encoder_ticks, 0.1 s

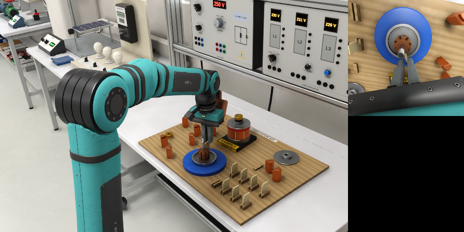R joints -35 5 108 0 66 4, 571 360 96, 0 0 -100, -52 85 0, 9. Camera 30 -612 796, 35 81 -47, 90 -44 -9
1647,2107,3279,2046,2802,2092,9

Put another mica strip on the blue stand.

1657,2093,3265,2046,2829,2097,9
